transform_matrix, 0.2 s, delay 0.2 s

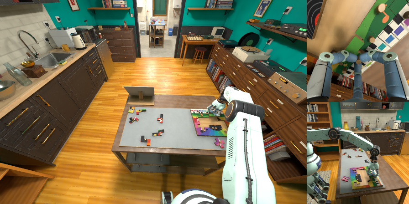R 620 -295 851, 0 0 -100, 100 8 0, 7, tips 0 -10 132, 11 6 132, -10 5 132. Base. Camera 50 212 1563, 70 2 -72, 3 -100 0
matrix: -0.083 0.997 -0.003 0.620 0.997 0.083 0.000 -0.295 0.001 -0.003 -1.000 0.851; gripper: 0.007; thumb: 0.000 -0.010 0.132; index: 0.011 0.006 0.132; middle: -0.010 0.005 0.132
base: 0.000 0.000 0.000

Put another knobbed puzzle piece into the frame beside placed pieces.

matrix: -0.095 0.995 -0.002 0.619 0.995 0.095 -0.005 -0.295 -0.005 -0.002 -1.000 0.848; gripper: 0.000; thumb: 0.000 0.000 0.125; index: -0.004 -0.002 0.120; middle: 0.004 -0.002 0.120
